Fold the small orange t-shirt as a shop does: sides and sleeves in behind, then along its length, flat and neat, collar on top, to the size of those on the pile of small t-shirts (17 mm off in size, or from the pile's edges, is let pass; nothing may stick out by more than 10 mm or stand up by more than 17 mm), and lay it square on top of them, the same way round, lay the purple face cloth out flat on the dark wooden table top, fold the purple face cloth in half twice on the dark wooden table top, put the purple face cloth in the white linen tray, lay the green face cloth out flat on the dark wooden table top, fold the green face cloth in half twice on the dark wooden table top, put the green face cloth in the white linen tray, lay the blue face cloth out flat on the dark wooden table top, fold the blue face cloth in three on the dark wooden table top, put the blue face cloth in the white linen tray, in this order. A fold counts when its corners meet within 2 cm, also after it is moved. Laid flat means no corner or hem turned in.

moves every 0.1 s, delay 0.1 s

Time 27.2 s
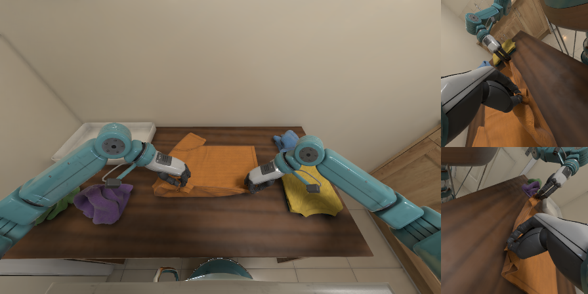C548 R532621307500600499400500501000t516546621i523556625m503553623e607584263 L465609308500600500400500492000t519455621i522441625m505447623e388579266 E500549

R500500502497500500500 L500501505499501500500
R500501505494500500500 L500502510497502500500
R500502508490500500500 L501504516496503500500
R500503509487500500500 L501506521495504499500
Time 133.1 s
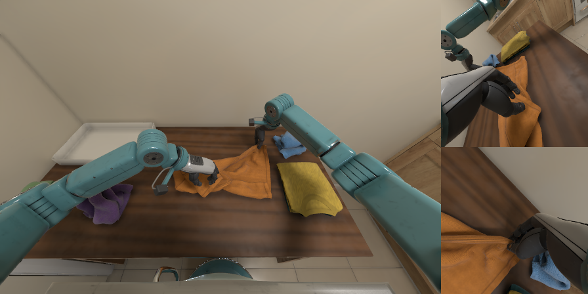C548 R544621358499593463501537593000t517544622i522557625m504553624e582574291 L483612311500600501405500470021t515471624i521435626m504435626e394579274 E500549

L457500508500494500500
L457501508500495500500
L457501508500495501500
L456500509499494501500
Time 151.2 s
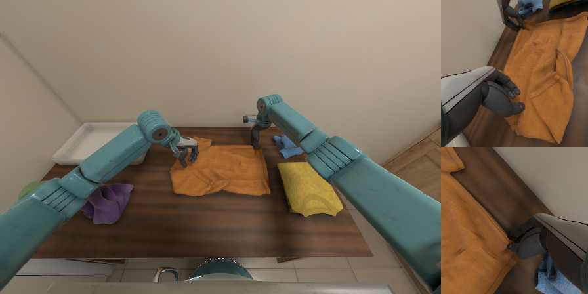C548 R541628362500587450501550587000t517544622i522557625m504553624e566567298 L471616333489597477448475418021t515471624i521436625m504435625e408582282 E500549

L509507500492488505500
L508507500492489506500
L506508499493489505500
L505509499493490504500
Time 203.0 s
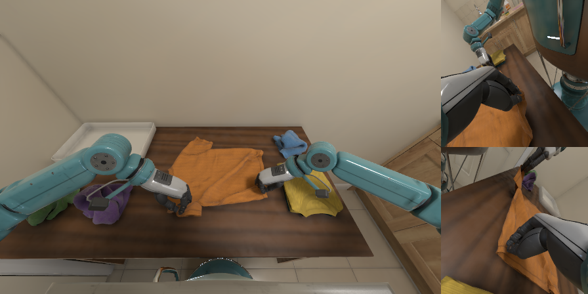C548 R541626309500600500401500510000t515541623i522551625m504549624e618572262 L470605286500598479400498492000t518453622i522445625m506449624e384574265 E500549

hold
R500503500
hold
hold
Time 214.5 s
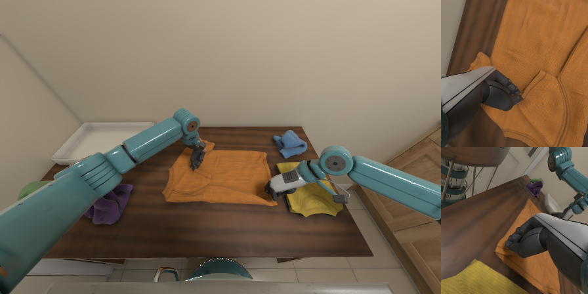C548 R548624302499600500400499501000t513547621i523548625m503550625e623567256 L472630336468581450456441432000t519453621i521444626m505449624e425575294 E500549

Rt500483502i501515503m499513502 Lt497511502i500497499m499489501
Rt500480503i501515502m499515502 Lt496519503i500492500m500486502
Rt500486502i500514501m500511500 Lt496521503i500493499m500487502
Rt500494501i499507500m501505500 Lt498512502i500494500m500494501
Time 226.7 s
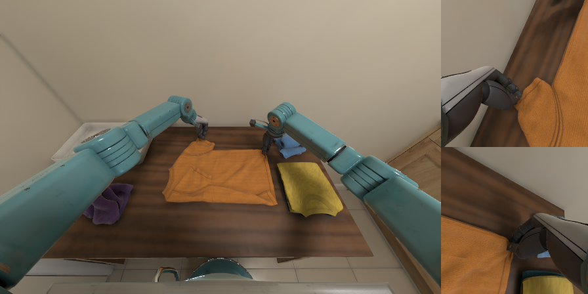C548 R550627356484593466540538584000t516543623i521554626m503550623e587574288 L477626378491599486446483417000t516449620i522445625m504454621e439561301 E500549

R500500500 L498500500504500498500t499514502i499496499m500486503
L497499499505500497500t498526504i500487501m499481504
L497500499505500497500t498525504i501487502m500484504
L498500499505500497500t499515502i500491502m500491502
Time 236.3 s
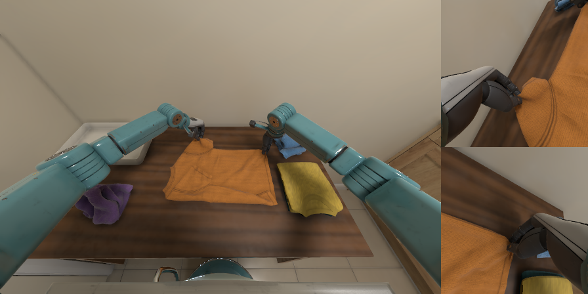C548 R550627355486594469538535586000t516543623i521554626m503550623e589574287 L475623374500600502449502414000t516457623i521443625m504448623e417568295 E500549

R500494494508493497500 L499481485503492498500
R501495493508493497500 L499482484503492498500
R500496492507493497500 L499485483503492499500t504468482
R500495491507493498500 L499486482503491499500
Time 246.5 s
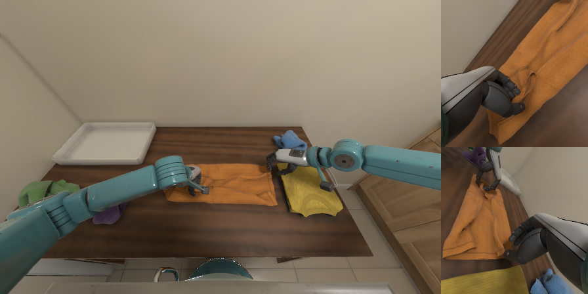C548 R552617325486599510420483557021t515529624i521565625m504565625e627546261 L477630310496598480481480404021t515471624i521435626m504435625e403586275 E500549

L505499481502515499500
L504498484503515499500
L503496489503515499500
L502493492503515498500
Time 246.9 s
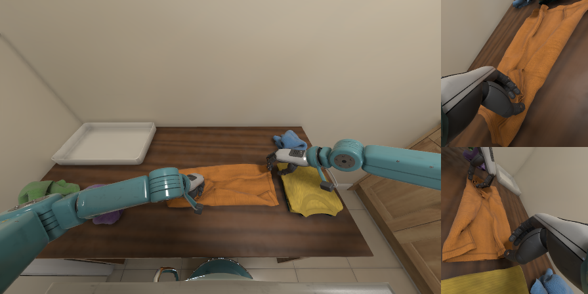C548 R552617325486599510420483557021t515529624i521565625m504565625e627546261 L478629303494599485460484410021t515471624i521435626m504435625e399585273 E500549

L501488494504515498500
L501487496504515498500
L502487498503515497500
L502489499502516497500
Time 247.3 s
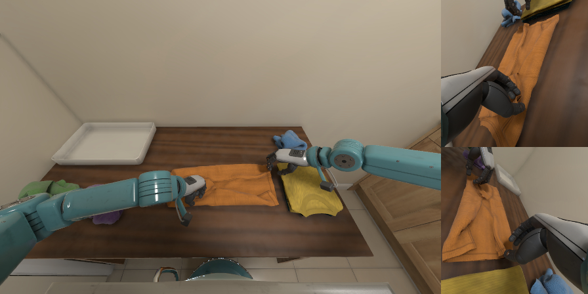C548 R552617325486599510420483557021t515529624i521565625m504565625e627546261 L479625301494599492441490420021t515471624i521435626m504435625e395581272 E500549

L502490500502516498500
L503490501501515498500
L504490501501515498500
L504491502501516498500
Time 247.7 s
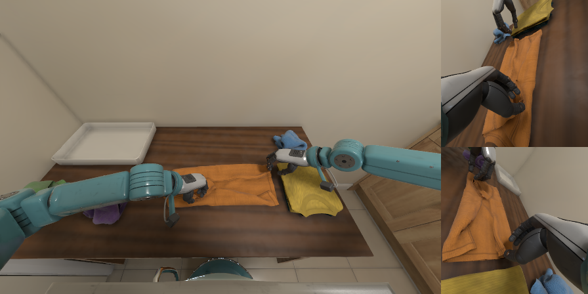C548 R552617325486599510420483557021t515529624i521565625m504565625e627546261 L480620301496600495424494435021t515471624i521435626m504435625e392576274 E500549

L504492502501516498500
L504492504501516498500
L505492505501515498500
L506492506501515498500
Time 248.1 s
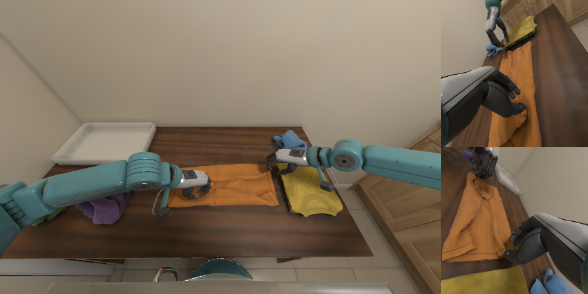C548 R552617325486599510420483557021t515529624i521565625m504565625e627546261 L482617302497600498412497452021t515471624i521435626m504435625e391573275 E500549

L506492506501515498500e502489510
L505494506501513499500
L504496505501509499500
L502498502500505499500
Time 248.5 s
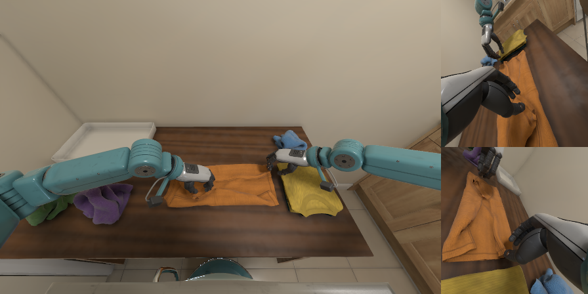C548 R552617325486599510420483557021t515529624i521565625m504565625e627546261 L484614305499600500404499471021t515471624i521435626m504435625e392569279 E500549

hold
hold
hold
L496501501500497500500
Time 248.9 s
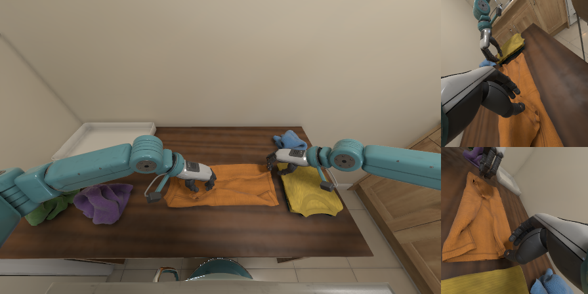C548 R552617325486599510420483557021t515529624i521565625m504565625e627546261 L485613305500600500403500475021t515471624i521435626m504435625e392569280 E500549

L492501503500493500500
L488500506500489500500
L485499507500487501500
L483499508500486501500
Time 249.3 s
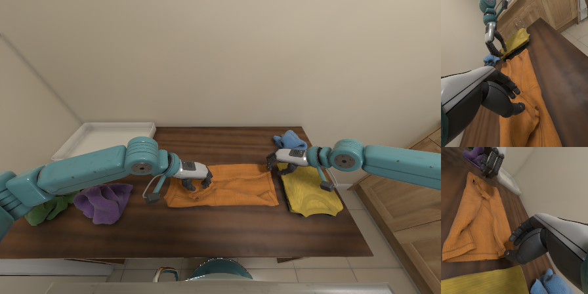C548 R552617325486599510420483557021t515529624i521565625m504565625e627546261 L480613307500600500407500462021t515471624i521435626m504435625e389568277 E500549

L483499508500486500500
L482500508500485500500
L482500508500485500500
L483499508500485500500
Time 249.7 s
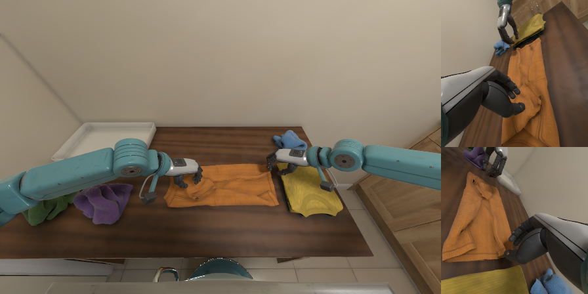C548 R552617325486599510420483557021t515529624i521565625m504565625e627546261 L474613310500600500416500446021t515471624i521435626m504435625e386568273 E500549

L483499508500485500500
L483500508500485500500
L483500508500486500500
L483499508500486501500
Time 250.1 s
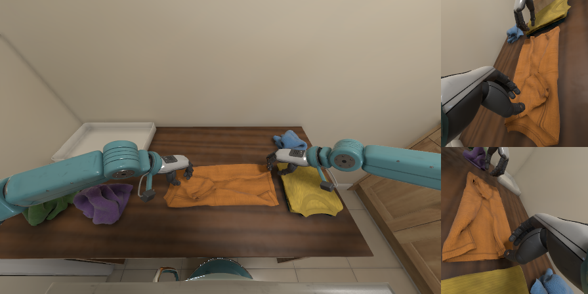C548 R552617325486599510420483557021t515529624i521565625m504565625e627546261 L467613314500600499430500429021t515471624i521435626m504435625e382567269 E500549

L482499508500485501500
L483500508500485500500
L483500508500485500500
L483499508500486500500
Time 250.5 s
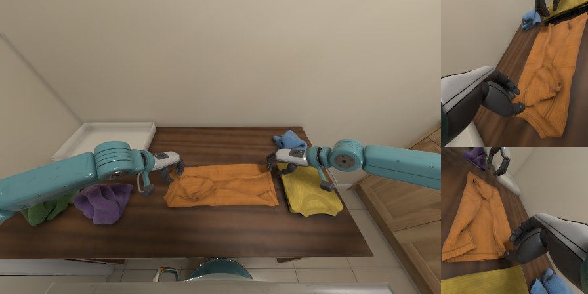C548 R552617325486599510420483557021t515529624i521565625m504565625e627546261 L459613318500600499449499414021t515471624i521435626m504435625e380566266 E500549

L483499507500486500500
L486499506501488501500
L490500505501492501500
L495500503500496500500
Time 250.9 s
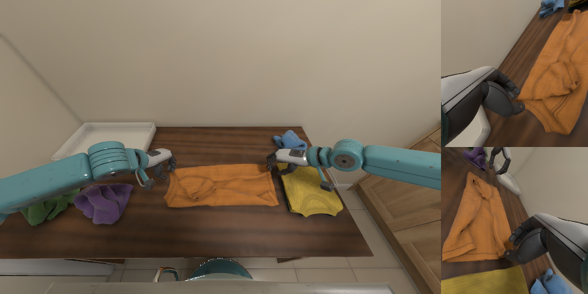C548 R552617325486599510420483557021t515529624i521565625m504565625e627546261 L453612320500600500463500407021t515471624i521435626m504435625e378566264 E500549

hold
hold
hold
B496502500
B484506500
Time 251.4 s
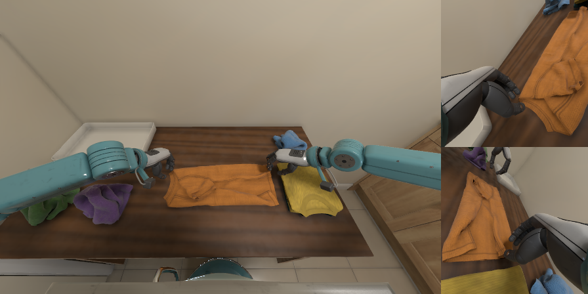C548 R552617324486599510420483557021t515529624i521565625m504565625e627546261 L452612321500600499465499406021t515471624i521435626m504435625e378566264 E500549

B471511500
B463514499
R500499498 B466513499
B478508500
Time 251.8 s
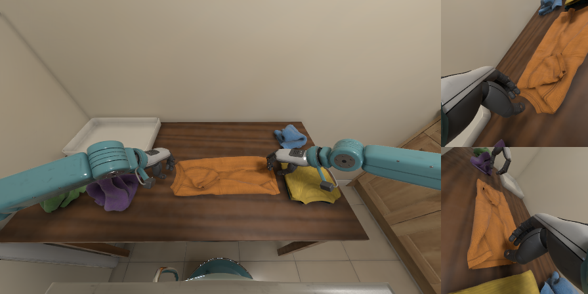C548 R553617325486599510420483557021t515529624i521565625m504565625e627546262 L452612321500600500465500406021t515471624i521435626m504435625e379566265 E500549

hold
hold
hold
hold
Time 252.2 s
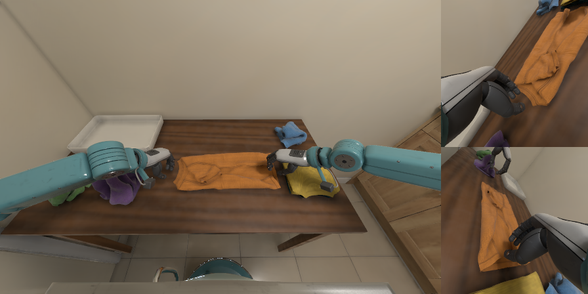C548 R553617324486599510420483557021t515529624i521565625m504565625e627546261 L452612321500600499465499406021t515471624i521435626m504435625e378566263 E500549

hold
hold
hold
R499501500500496499500t500505500i500496500m500495500 L501501502500498500500t500496500i500506500m500505500
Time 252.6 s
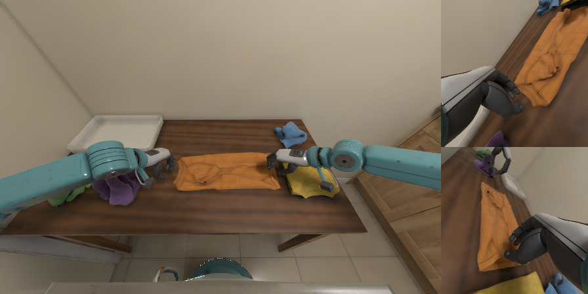C548 R553617324486599510420483557021t515529624i521565625m504565625e627546261 L452612321500600499465500406021t515471624i521435626m504435625e378566264 E500549

R499502500500492499500 L503503504500496500500
R498503500500488499500t500505500i500496500m500495500 L505505506500494500500i500506500m500505500
R498504500500484498500t500504500i500496500m500495500 L506506508500493500500t500497501i500506500m500506500
R497504499501482498500t500504500i500496500m500495500 L506506509500492500500t500497501i500506500m500505500
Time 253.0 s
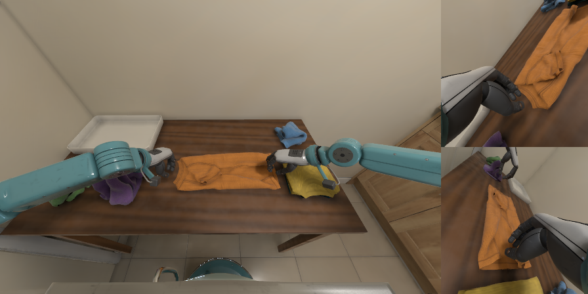C548 R552618324486599508413484546011t515534624i521561625m504560625e626547263 L454614323500600499471499404012t515467624i521441626m504441626e380568266 E500549

R497505499501482498500t500504500i500496500m500495500 L506506509500492500500t500496500i500507500m500506500
R496505499501482498500t500504500i500495500m500495500 L507506509501492500500t500494500m500506500
R497504500501481498500t500504500i500495500m500495500 L507506509501492500500t500494499i500504499
R497504500500481498500t500504500i500495500 L506506509500491500500t500494499
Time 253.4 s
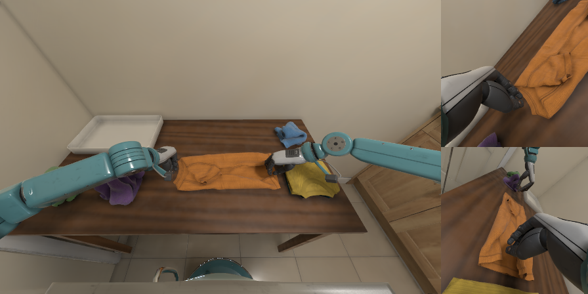C548 R551620324488599506403487518000t515539624i521554625m504553626e622551268 L457617327500600500484500401000t515461625i521449626m504449626e386573270 E500549

R497504500500482498500t500503499i500498499m500498499e489503515 L506506509500491500500i499503499m500502499
R497505500500482498500t501515494i499490496m500494497 L506506509500492500500t501485494i499511495m500505497
R497505500501482498500t503527487i498482491m501490495 L506506509500492500500t502481492i498514494m500506496
R497505500501482498500t504530485i498480490m501490495 L507506509500492500500t501490496i499508496m500503498
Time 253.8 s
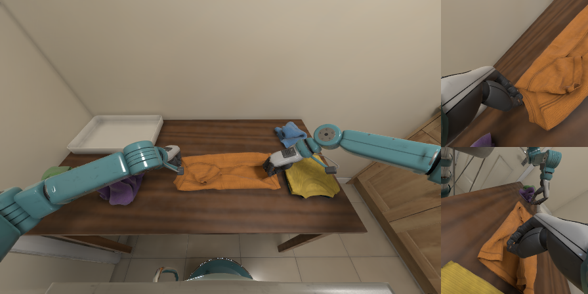C548 R549622324489599503401489492000t515544623i521551625m505548624e618553274 L459619331500600499496499400000t514457623i521450625m504452624e392577273 E500549

R497504499501482498500t503521491i498485494m500494497 L507507509500492500500t501499500i500502500m500499501
R497504499500482498500t502512494i499491496m499497498 L506507509501492500500t501500500m500499501
R497505500500482498500t501503498i500496498m499500500 L506506509501492500500i500502499
R497505500500483497500t500498500i501499500m499502501 L506506509500491501500
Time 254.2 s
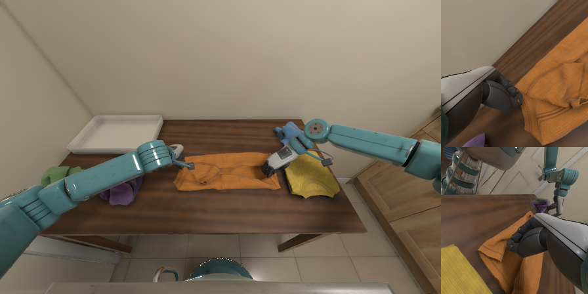C548 R548624324491600501405492469000t515545623i521552625m504548624e614554278 L462622334501600500506500400000t514459624i521449626m504451625e397580275 E500549

R497505500501483497500e484499515 L506506510500491500500t501498499i500502499
R497504499501482498500i500499500 L507506509500492500500
R496504499500482498500 L506506509500492500500
R497504500500482498500 L506506509500492500500
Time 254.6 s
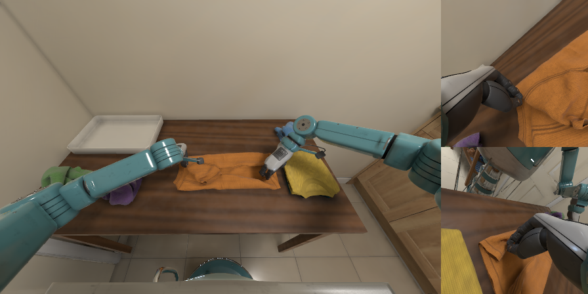C548 R547626323494600500418495444000t514542623i522552626m503550625e605555286 L465625338500600500520499402000t515459624i522449625m504451625e405583279 E500549

R497505500501482498500 L506506509500492500500
R497505499501482498500m501499500 L506506509501492500500
R497505499501482497500 L507506509501492500500
R497504500500482497500 L507507509500492500500
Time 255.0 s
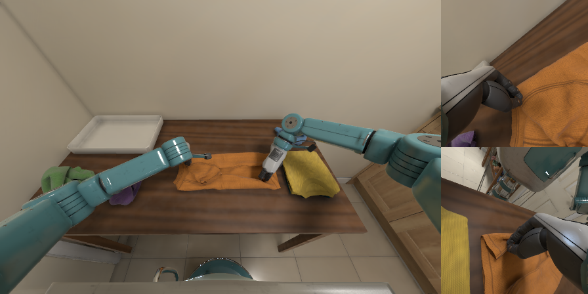C548 R546628323497600500435498424000t514542623i522552626m504550625e598557291 L467627342500600500531500405000t515459624i522449625m504451625e411585281 E500549

R497504500500483498500t500502499 L506506509500492500500
R497503499500486498500i500498499e485498508 L505505507500493500500
R498503499501490499500 L504503505500495500500
R499501500501494499500t502515495i499490496m500495497 L502502502t501492498i499509497m500502499
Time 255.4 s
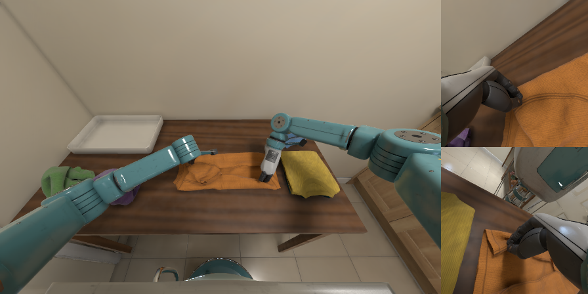C548 R545629323500600500451499413000t514542623i522552625m504550625e593557293 L470629345500600500540500408000t515459624i522449625m504451625e416586283 E500549

Rt504528487i498482491m501490495 Lt503478491i497518492m501507496
Rt505534481i497477487m501488493 Lt505467482i496526487m501511494
L500500500t506467481i496525486m501511493
hold
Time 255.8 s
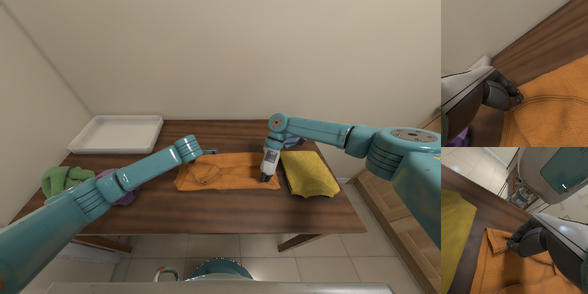C548 R545630323500600500454500411000t514547622i521551625m505549625e591556294 L470630345500600500541500409000t514455623i522453625m506452624e418586283 E500549

hold
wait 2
Rt507529483
R500502500 L500501500
R500504500 L500504500
